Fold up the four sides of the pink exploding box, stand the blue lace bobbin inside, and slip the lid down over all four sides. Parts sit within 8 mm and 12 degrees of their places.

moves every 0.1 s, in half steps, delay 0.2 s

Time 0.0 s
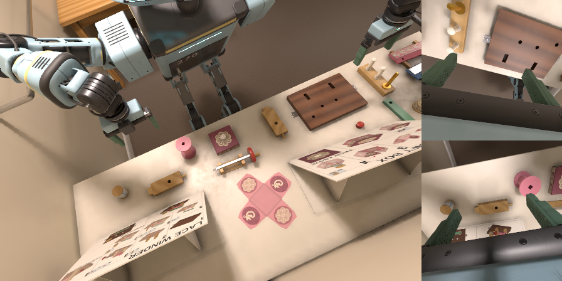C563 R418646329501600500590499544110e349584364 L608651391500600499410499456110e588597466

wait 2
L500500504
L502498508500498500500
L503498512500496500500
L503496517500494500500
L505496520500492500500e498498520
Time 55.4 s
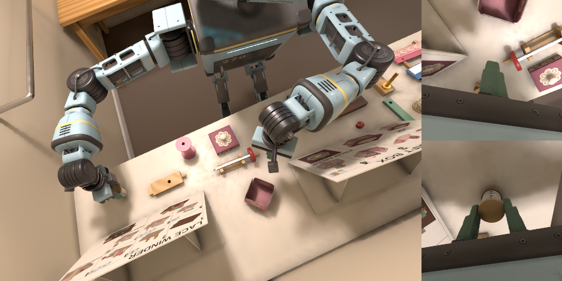C563 R383687296500600500456500590039e372630373 L519667315500600500408500540000e582624358

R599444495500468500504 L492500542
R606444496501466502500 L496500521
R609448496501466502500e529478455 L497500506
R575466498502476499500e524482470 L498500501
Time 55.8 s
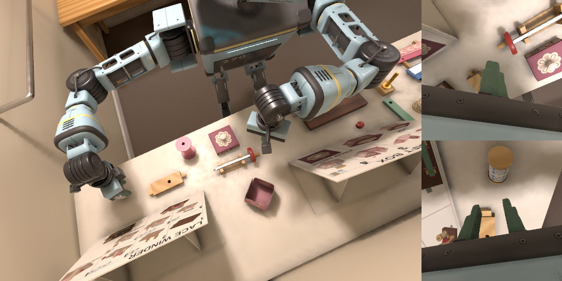C563 R398676295500600500441500581034e374628369 L516667327500600500408500540000e586625358

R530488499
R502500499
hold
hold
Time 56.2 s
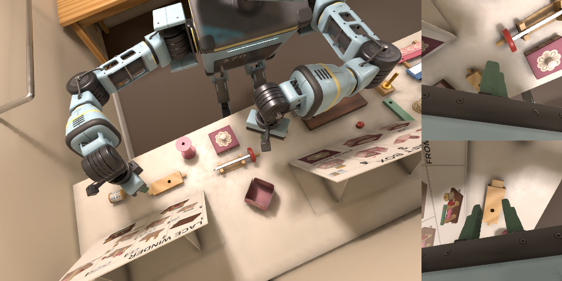C563 R415668295499600501428499569034e379625362 L516667328500600500408500540000e586624358

hold
R472508500503510494512
R441518498505522485524
R412530496507532480500
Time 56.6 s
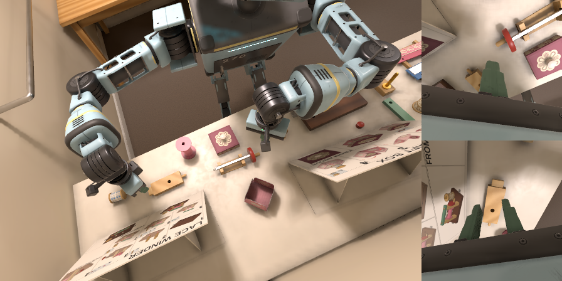C563 R414669294500600501428500570035e379625362 L516667328500600500408500540000e586624358

R395536494511540475512
R391540492514542473500
R398542492515540475500
R424540496514534480500
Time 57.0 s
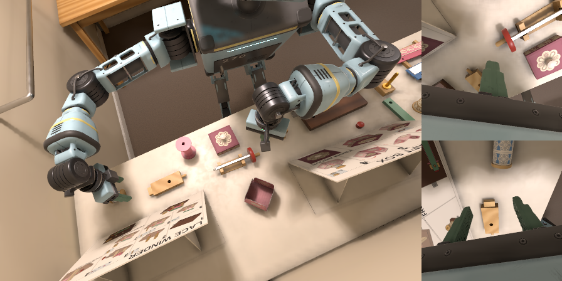C563 R393675293518598506450504586068e376628367 L516667328500600500408500540000e586624358

R452534498511526487500
R477518497506514494500
R493506500
hold
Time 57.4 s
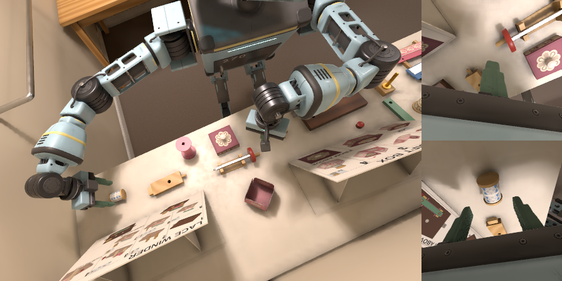C563 R379684293533594510471500596068e378631363 L516667328500600500408500540000e586624358

hold
R497522499500498500500
R497544499500496500500e504508495
R498550501e502508496
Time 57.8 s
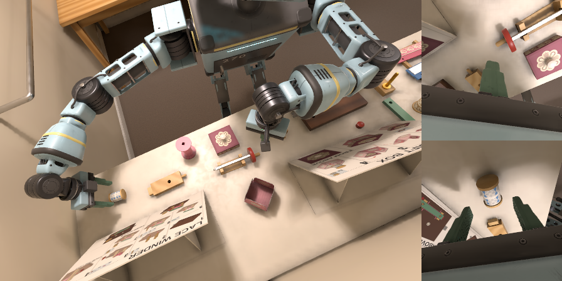C563 R378684293533594510472500596068e378632363 L516667328500600500408500540000e586624358

R500542500
R500532500
R499524498500500500460
R499512498500500500460
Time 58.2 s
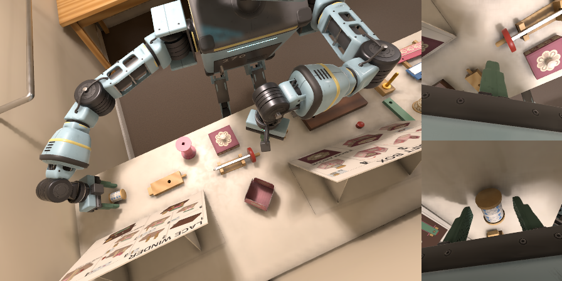C563 R378694293533594510470500595068e379634362 L516667328500600500408500540000e586624358

R502504499500500500460
R500498500500500500472
hold
R500500500
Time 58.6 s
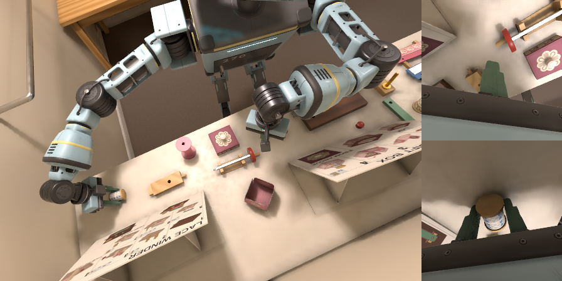C563 R378697293533594510470500595038e380635361 L516667328500600500408500540000e586624358

R502498499
R500486500
R500474500497500502500
R499476503487496510500
R500482504474490520500
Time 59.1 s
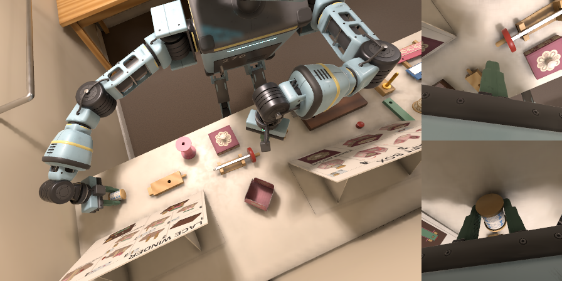C563 R378695293533594510470500595038e380635361 L516667328500600501408500540000e586624358

R502484503465484527500
R504486502461482532500
R505484504457480537500
R506480506454478543500
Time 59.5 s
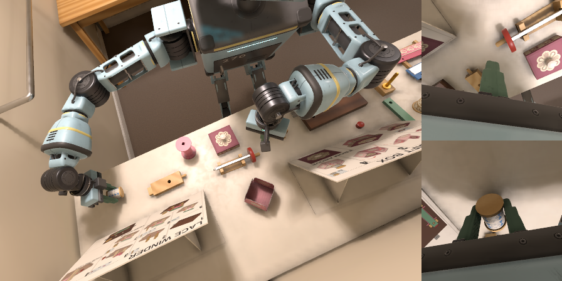C563 R378691293519598495462512592038e372632373 L516667328500600501408500540000e586624358

R508478509453478551500
R512478512456478551500
R512486512459480552500
R509500511461482553500
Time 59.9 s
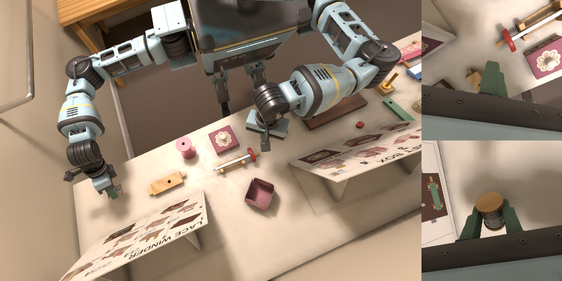C563 R379686294490592462442525577032e365631390 L516667328500600501408500540000e586624358

R507508508466486552500
R502512503467488554500
R500512500467490554500
R500510500472492547500
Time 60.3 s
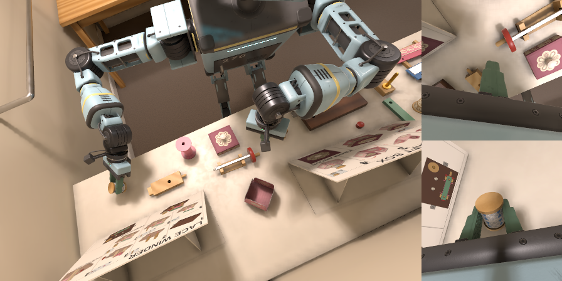C563 R381685296465568435423519561032e363631398 L516667328500600501408500540000e586624358

R502510499478496538500
R499514498486498524500
R499518498
R500514500
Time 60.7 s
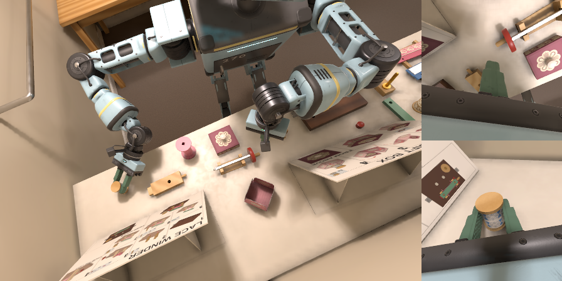C563 R381688297451538421416502553032e364633394 L516667328500600500408500540000e586624358

R500510500
hold
hold
hold
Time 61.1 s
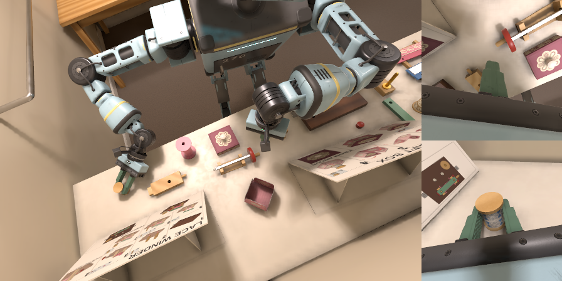C563 R381691297450534420415500553032e364634392 L516667328500600500408500540000e586624358

R500504500502500499536
hold
hold
hold
hold
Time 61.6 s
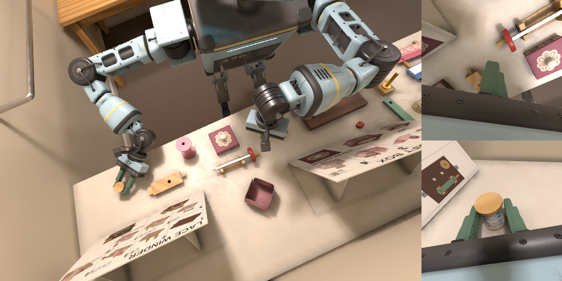C563 R381692297450534420415500553047e364634391 L516667328500600500408500540000e586624358

hold
R498500501507500496500
R499498503521500488500
R502496503535500480500
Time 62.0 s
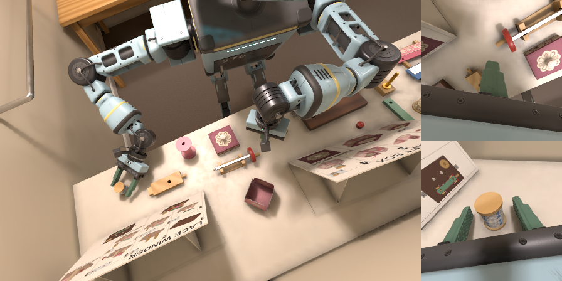C563 R381692297450534420415500553068e364634391 L516667328500600500408500540000e586624358

R504496502544500472500
R504496502549500469500
R505496504551498468500
R505496504551498465500
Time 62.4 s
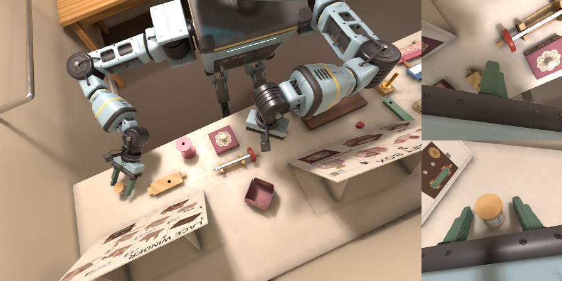C563 R381691297456558431415499553068e363632395 L516667328500600500408500540000e586624358

R503496505553500464500
R505498504561500462500
R506498506561498462500e525500428 Le502500499
R507498505551498465500e525498432
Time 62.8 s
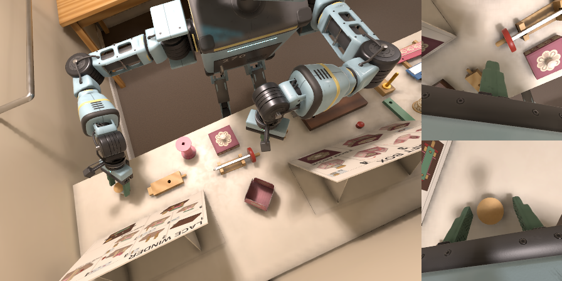C563 R381690298475589461416500554068e364631390 L516667328500600500408500540000e586624358

R505496504537500476500e522496450
R502500503519500489500
hold
hold
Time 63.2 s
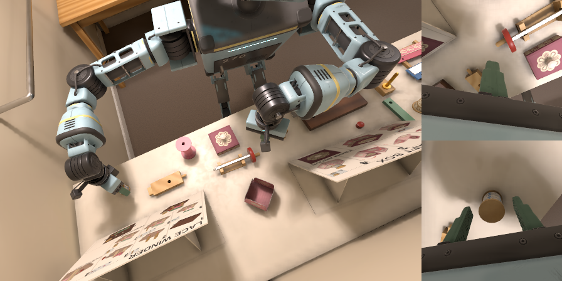C563 R383689299499600498415500553068e370631377 L516667328500600501408500540000e586624358

hold
R500502500500500500462
hold
R500500500
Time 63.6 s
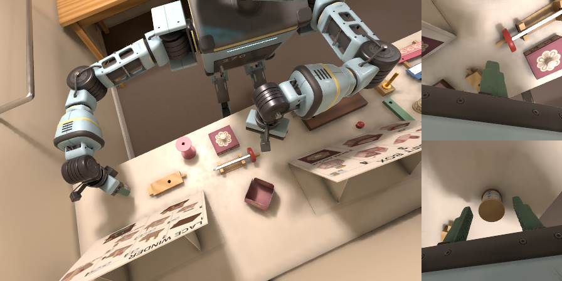C563 R383689299500600500415500553066e370631376 L516667328500600500408500540000e586624358

hold
hold
hold
R500494500
R500482500
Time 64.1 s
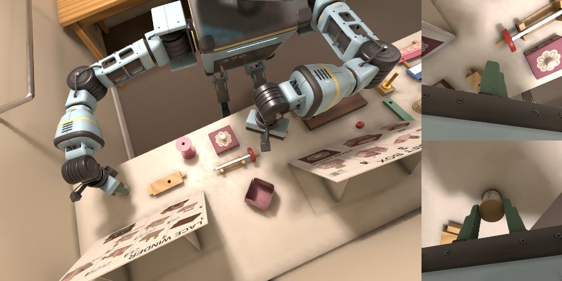C563 R383690299500600500415500553038e370631376 L516667328500600500408500540000e586624358

R504466500498498501500
R519456501500494500500
R541448499500490500500
R571444495500484500500
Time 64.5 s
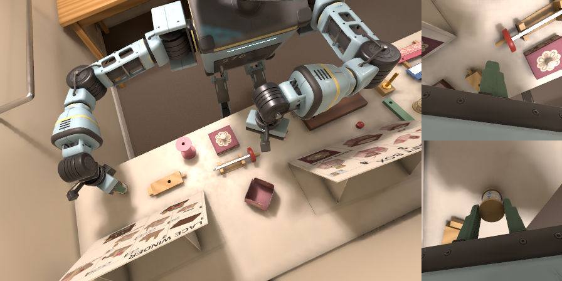C563 R385683299500600500414500551038e370630376 L516667328500600500408500540000e586624358

R594444494500480500500
R604448492501478502500
R609452492501478502500e530482452
R611456491500480500500e534478448
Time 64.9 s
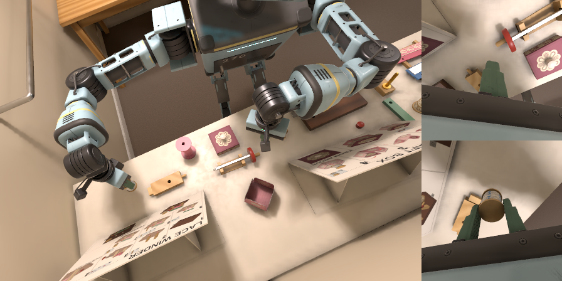C563 R401672298500600499409500541038e373629372 L516667328500600501408500540000e586624358

R612460493500480500500e543480447
R612464493500478500500e546482448
R612466490502478499500e554478445
R612470490502480499500
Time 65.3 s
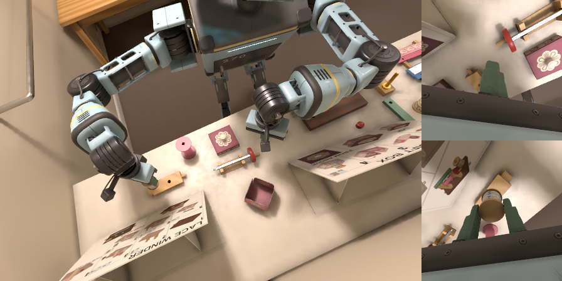C563 R425663296499600499403499525038e381624360 L516667328500600501408500540000e586625358

R613472492500480500500
R613474492498480501500
R615478491500478500500
R617482490499478498500e584482453
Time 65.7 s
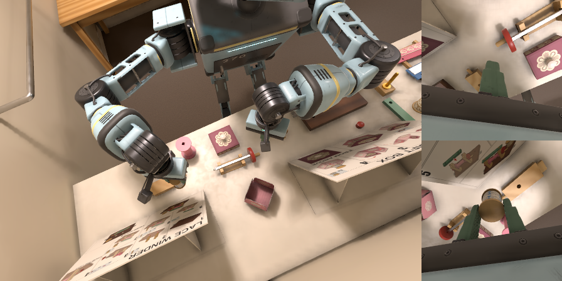C563 R451656295499600500400499510038e394620348 L516667328500600501408500540000e586624358

R617488490499480498500e584476462
R618492491500480500500
R618500491500478500500
R617510490498478501500
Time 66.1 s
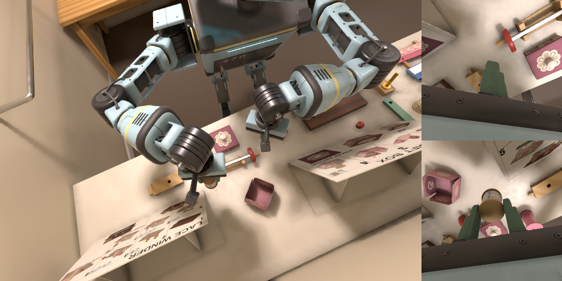C563 R477653293500600500400500493038e412616338 L516667328500600501408500540000e586624358

R611524488497480499500
R596544490499480498500e582512486
R575558493500480500500
R542560496500484500500
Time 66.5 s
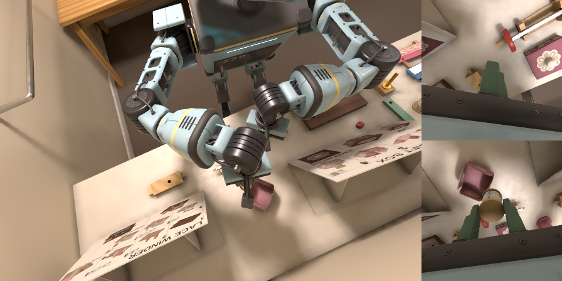C563 R502657291500600500403500477038e435616332 L516667328500600501408500540000e586625358

R517548497499488498500
R503524498
hold
hold
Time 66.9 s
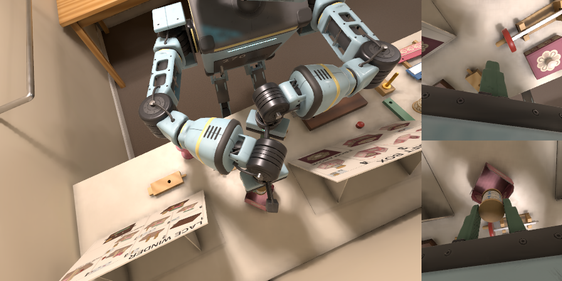C563 R510668291500600500406500466038e444621331 L516667328500600501408500540000e586624358

R497512499
R496528500
R497548499
R500560500
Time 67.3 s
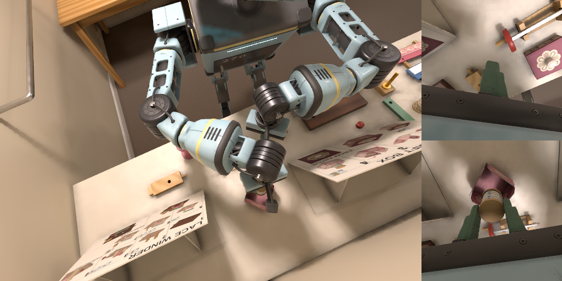C563 R510670291500600500406500467038e444622330 L516667328500600500408500540000e586624358

R500564500
R499558498500502500500e497524499
R499546498e502516499
R500534500
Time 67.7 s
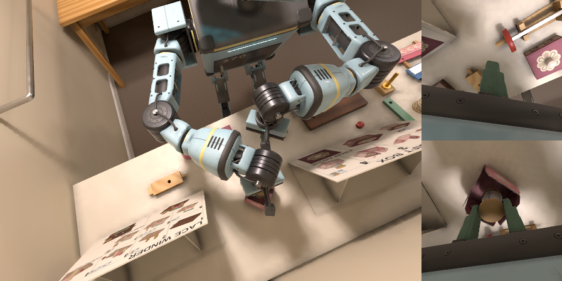C563 R510683291500600500406500467038e443629330 L516667328500600500408500540000e586624358

R500520500
R500514500
R500506500
hold
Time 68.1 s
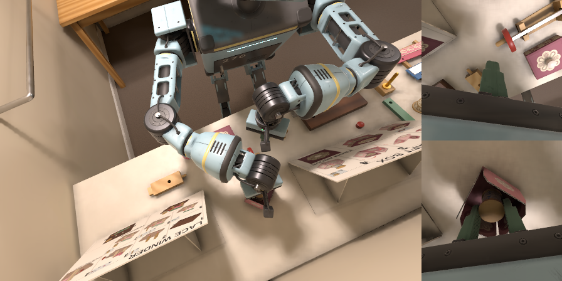C563 R510690291500600500406500467038e443632330 L516667328500600500408500540000e586624358

hold
R500504500500500500510
R500504500500500500508
hold
hold
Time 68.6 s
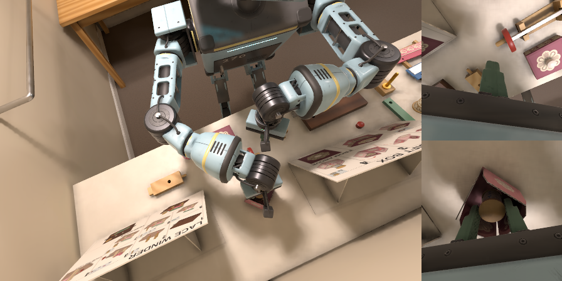C563 R510690291500600500406500467048e443632330 L516667328500600500408500540000e586624358

R501488502 L505500513
R501472502 L515500533
R500456500 L525500555
R500444500 L533500571
